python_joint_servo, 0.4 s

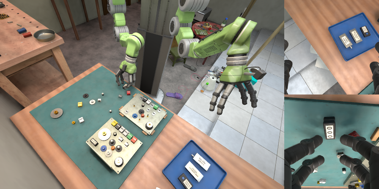R joints -41 -33 53 97 25 -126 0, 405 -30 895, 41 -9 -91, 20 98 0, 25, tips 19 -21 146, 18 21 146, -18 21 146, -18 -20 146. L joints 31 -17 83 73 42 -124 135, 508 469 1121, 53 36 -77, 56 -83 0, 126, tips 18 74 147, 18 -74 147, -18 -74 147, -18 74 147. Torso joints 713. Base. Camera 886 219 1518, -58 -16 -80, -35 93 8
right.servo_j([-0.710, -0.567, 0.929, 1.697, 0.432, -2.207, 0.006])
right.gripper.move(0.025)
right.move_thumb(0.019, -0.021, 0.146)
right.move_index(0.018, 0.021, 0.146)
right.move_middle(-0.018, 0.021, 0.146)
right.move_ring(-0.018, -0.020, 0.146)
left.servo_j([0.549, -0.292, 1.452, 1.281, 0.725, -2.168, 2.362])
left.gripper.move(0.126)
left.move_thumb(0.018, 0.074, 0.147)
left.move_index(0.018, -0.074, 0.147)
left.move_middle(-0.018, -0.074, 0.147)
left.move_ring(-0.018, 0.074, 0.147)
torso.move(0.713)
base.move(0.000, 0.000, 0.000)

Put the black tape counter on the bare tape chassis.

right.servo_j([-0.712, -0.572, 0.884, 1.700, 0.396, -2.136, -0.022])
right.gripper.move(0.026)
right.move_index(0.018, 0.022, 0.146)
right.move_middle(-0.018, 0.022, 0.146)
right.move_ring(-0.018, -0.021, 0.146)
